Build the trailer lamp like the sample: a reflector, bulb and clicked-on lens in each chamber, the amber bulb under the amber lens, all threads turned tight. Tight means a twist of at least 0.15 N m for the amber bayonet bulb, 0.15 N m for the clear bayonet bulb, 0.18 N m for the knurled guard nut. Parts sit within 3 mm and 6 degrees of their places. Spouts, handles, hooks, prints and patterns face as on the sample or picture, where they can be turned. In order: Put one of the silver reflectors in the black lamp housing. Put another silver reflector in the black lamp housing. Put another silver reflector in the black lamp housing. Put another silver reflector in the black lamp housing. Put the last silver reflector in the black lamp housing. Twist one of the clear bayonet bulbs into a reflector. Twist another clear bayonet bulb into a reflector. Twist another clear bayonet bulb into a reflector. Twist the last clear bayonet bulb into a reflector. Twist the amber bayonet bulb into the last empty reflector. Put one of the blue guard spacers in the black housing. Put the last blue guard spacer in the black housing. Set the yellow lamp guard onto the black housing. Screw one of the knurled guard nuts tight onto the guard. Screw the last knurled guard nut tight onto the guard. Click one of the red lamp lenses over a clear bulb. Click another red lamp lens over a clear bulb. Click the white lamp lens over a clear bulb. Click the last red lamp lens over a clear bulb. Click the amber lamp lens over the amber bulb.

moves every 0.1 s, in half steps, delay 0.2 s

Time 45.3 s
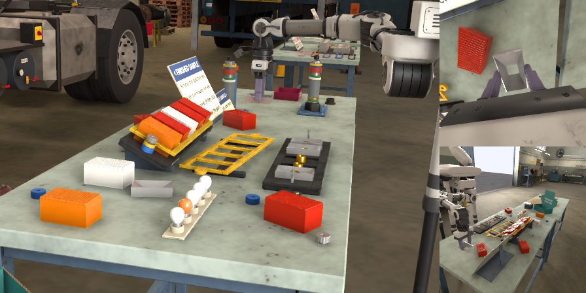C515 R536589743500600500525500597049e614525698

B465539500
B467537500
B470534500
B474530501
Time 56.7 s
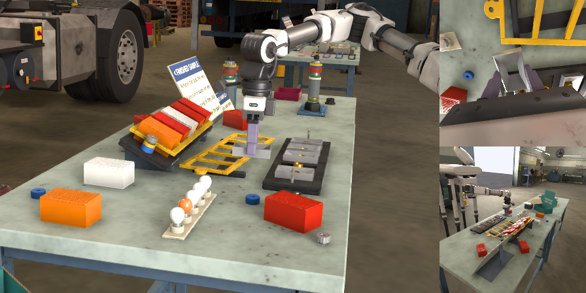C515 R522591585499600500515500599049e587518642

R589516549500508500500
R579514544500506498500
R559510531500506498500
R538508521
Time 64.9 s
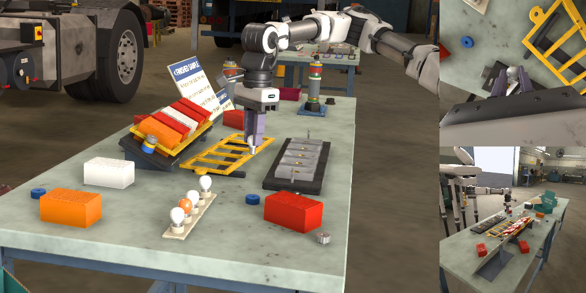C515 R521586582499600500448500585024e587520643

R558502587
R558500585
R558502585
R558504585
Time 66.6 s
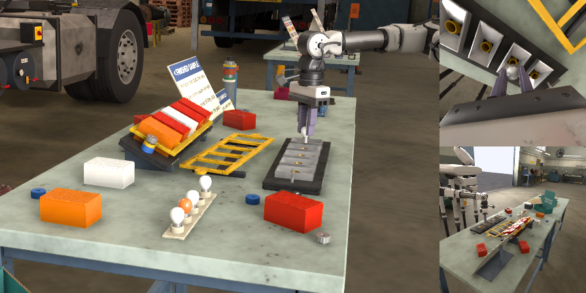C515 R558592635500600500448500585024e646527657

R500516500
R500516500
R500518500
R500520500
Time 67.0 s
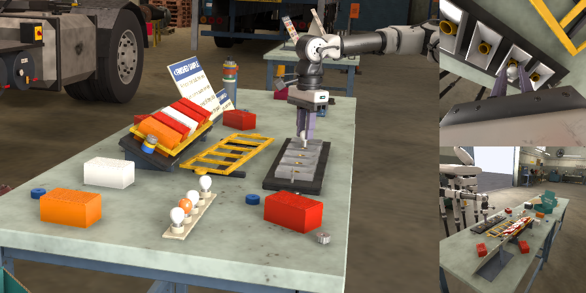C515 R558595635501600501448500585024e644528658

R500520500500506500500
R500512500500544500500
R498506500500584502500
R498506500500602500500
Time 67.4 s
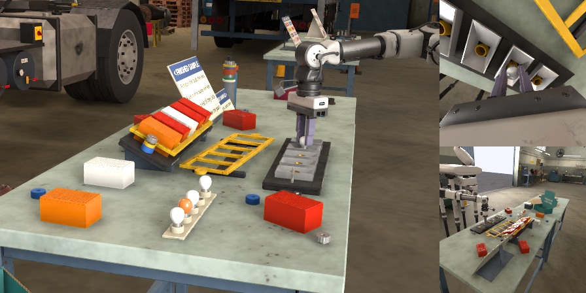C515 R558599635501600501449500586024e644530658

R498506500500606500500e496488498
R498504500500608502500
R498504500502608502500
R498504500502608500500e496486498
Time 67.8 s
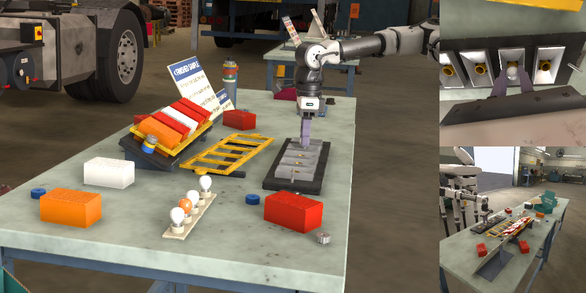C515 R558599635501600500516500599024e644527657

R498504500500608500500
R498502500500608500500
R498502500500600500500
R498502498500564500500
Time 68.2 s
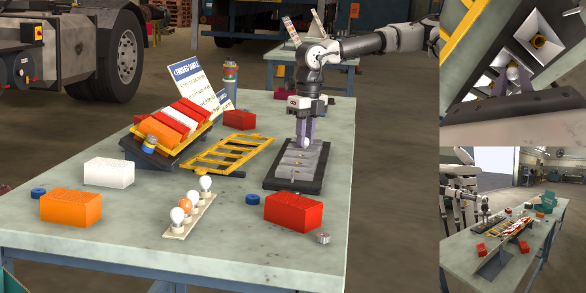C515 R558599635501600500576499565024e644523657

R498502496500526500500
hold
hold
R498500496
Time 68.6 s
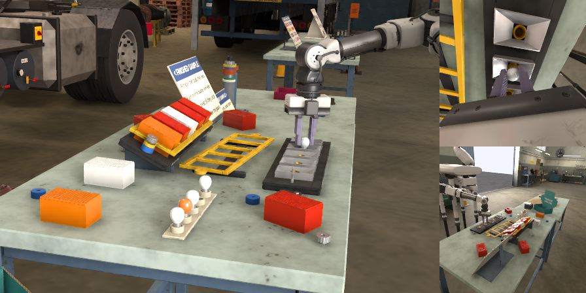C515 R558599636501600501599499515024e643520656

R498496496
hold
hold
R498496496500502500513
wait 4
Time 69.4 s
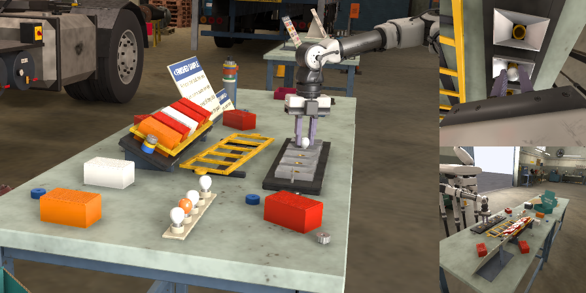C515 R558599636501600501599499514024e643520656

hold
hold
hold
R500480498
R497462494500500500507
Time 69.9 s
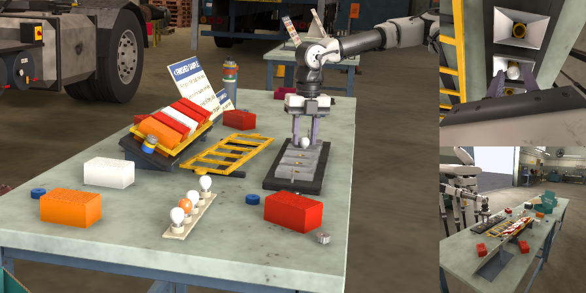C515 R558599635501600501599499513037e643520656

R483462472500496500500
R466472446500494500500
R451486424500492500500e427500502
R444496411498490500500e412530508
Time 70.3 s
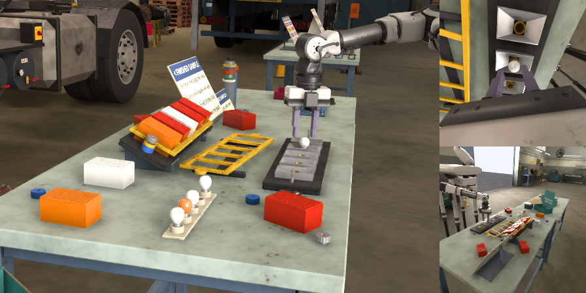C515 R557592633501600501599499514037e642517655

R442500407498490500500e403532503
R442500409500490500500e398514490
R440500406500490500500
R442500407500490502500
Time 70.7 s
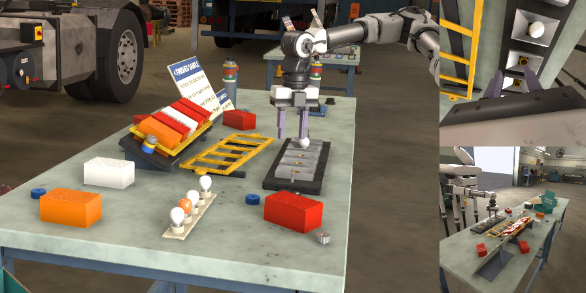C515 R546591617501600500598499520044e624520656

R442500409500490502500
R442500407500490500500
R440500406498490500500
R440500406498490502500
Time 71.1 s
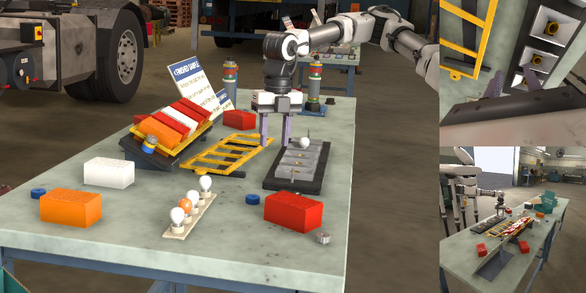C515 R532591595500600501596499528044e601520650

R442500409500490502500
R442498409500490502500e417512438
R440498406500490502500
R440500406498490500500
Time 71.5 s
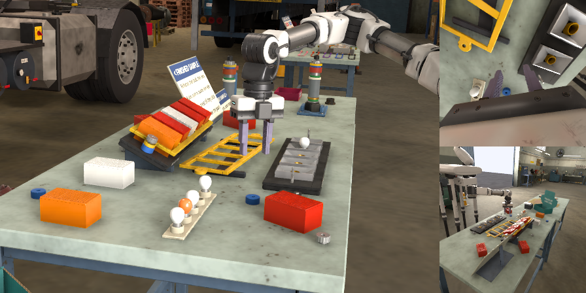C515 R519591575501600501594499535044e581520638

R442500409498490500500
R442500409500490502500
R442498407500490502500
R442498409500488502500
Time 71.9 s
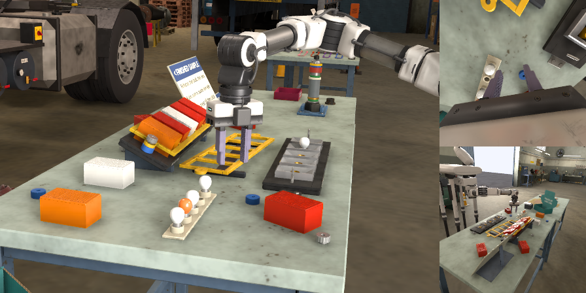C515 R507591557501600500591499541044e564523622

R446500415500490502500
R453500424500492502500
R464500443498494502500
R476500465498496502500
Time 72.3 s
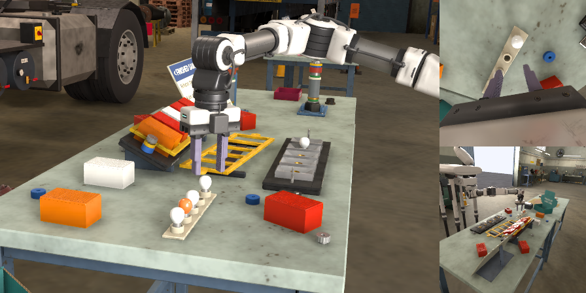C515 R493591535501600501587499549044e552526602

R488500484
hold
R498500500500500500500
hold
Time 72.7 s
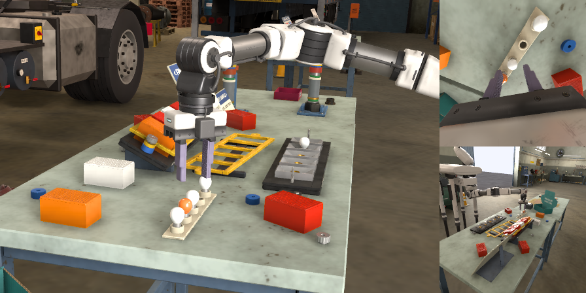C515 R487591526500600500585500552044e548528592

R500500500
R502502500
R502514500
R500528502
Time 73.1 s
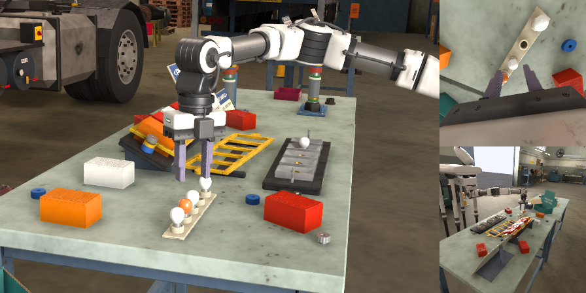C515 R487591526500600500585500552044e548528592

R500536502
R500536500
R500534500
R500528498
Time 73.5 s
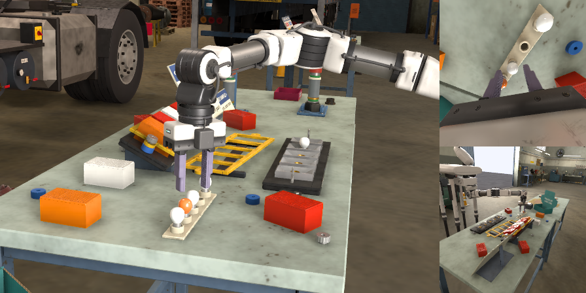C515 R487596526500600500585500552044e548530593

R500516500
R500506500
hold
R500500500500500500477
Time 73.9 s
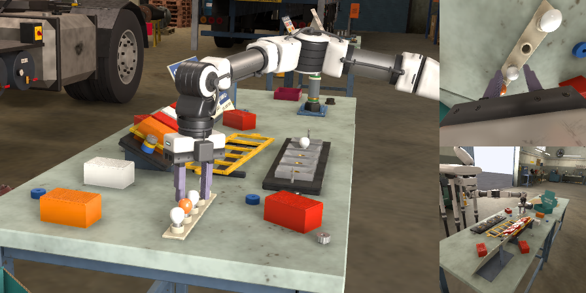C515 R487602526500600500585500552044e547533593

hold
hold
hold
hold
R500500500500500500494
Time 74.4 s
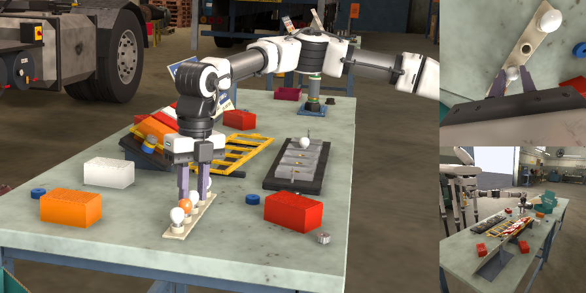C515 R487602526500600500585500552025e547533593

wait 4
R500480500
R502460504
R514454520500494500500
R532460540500488500500
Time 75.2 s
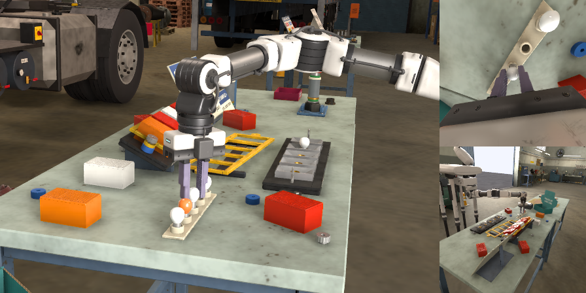C515 R487599526500600500585500552024e548532593

R545472564500482500500
R555484579502476500500
R560492586502476498500e548490592
R562498588500480498500e554498593
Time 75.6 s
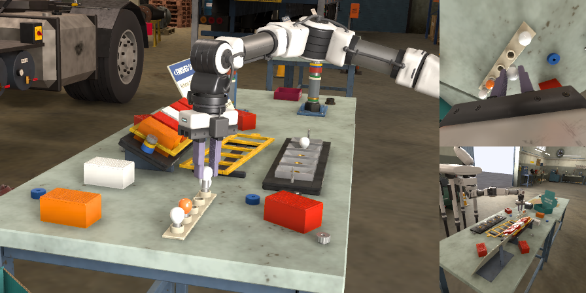C515 R495592537499600500579501561024e552526603

R562502588500482498500
R562502590500482498500
R562500588500480498500
R562500588500480500500
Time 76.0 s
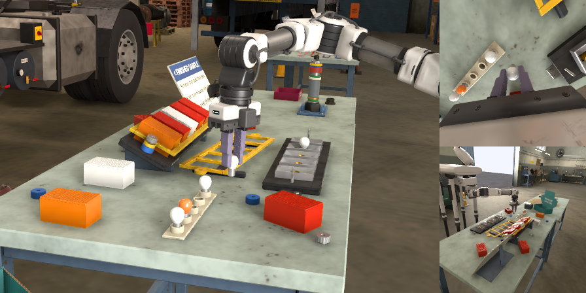C515 R507591553499600500570500571024e564524622

R562502588500480500500
R562500588500478498500
R562500588502478498500
R562502588502480500500
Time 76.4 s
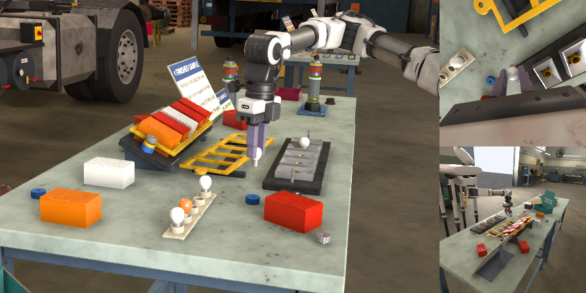C515 R522591574499600500557501582024e581524639

R562502588500482500500
R562502588500482498500
R562502586500482498500
R560502586500480498500e601518530
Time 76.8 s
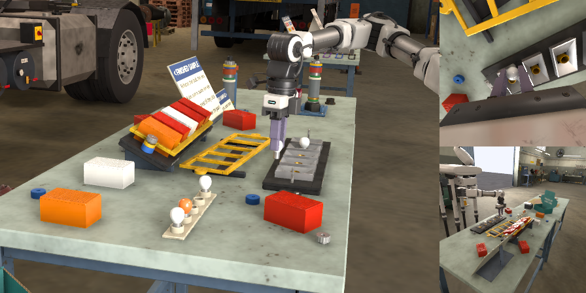C515 R536591593499600500544501590024e601524651

R557504581500478500500
R550506570502478500500
R536504553502484500500
R524504535500490498500
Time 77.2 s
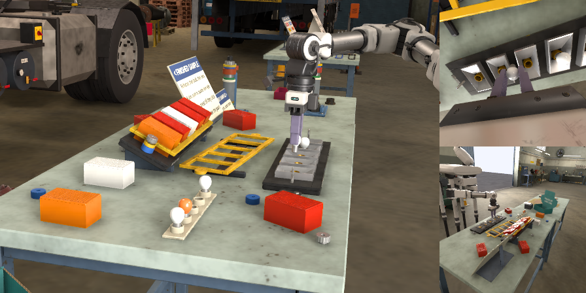C515 R549592611499600499530501596024e624528658

R512502518
hold
hold
hold
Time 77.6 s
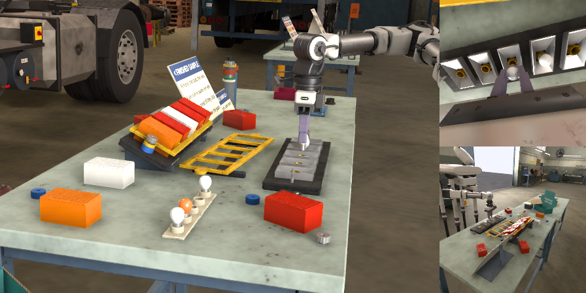C515 R554592617500600500523500597024e634529659

R498508500
R498516500502500500500
R500520500
R500522500
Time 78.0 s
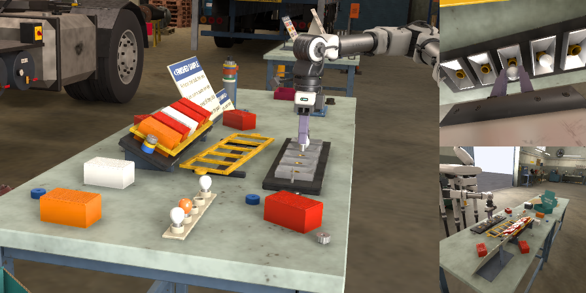C515 R554593617500600500523500597024e633529659

R500524500
R500524500500508500500
R498516500500544500500
R500508500500584500500
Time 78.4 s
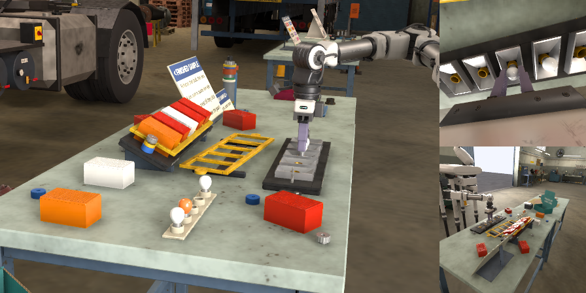C515 R554598617500600501524499597024e633531659

R500506500500602502500e502492498
R500506500500606500500
R500506500500608500500
R500506500500608500500
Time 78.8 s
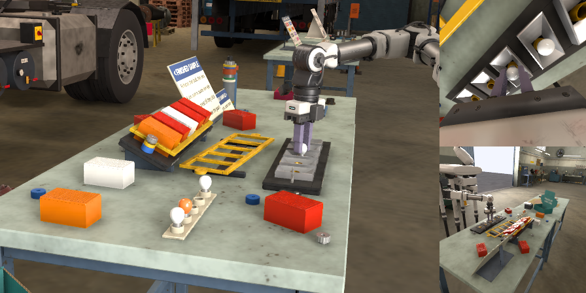C515 R554599617500600501575499566024e633530659

R500504500500608500500e500488498
R500504500500608500500
R498504500500608502500
R498504500500600502500
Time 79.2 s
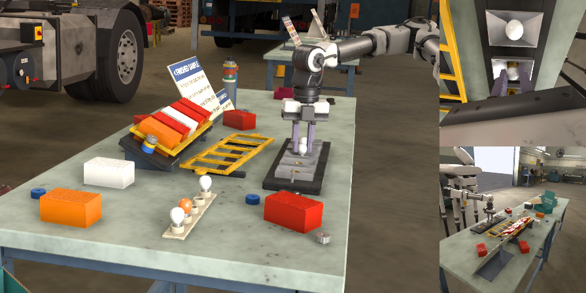C515 R554599617501600501600499493024e632526658

R498502500500564500500
R498502498500526500500
R496502498500508500500
hold
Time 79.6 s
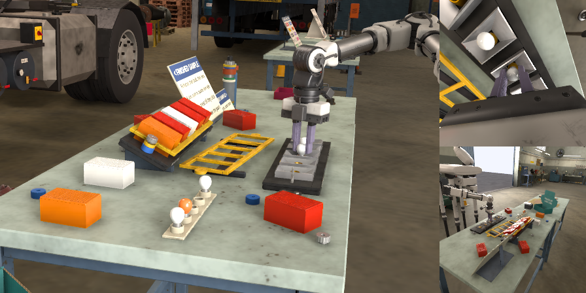C515 R554599618501600501581500441024e632523657

hold
R496500498
R496498498
hold
hold
R496498498498502500513
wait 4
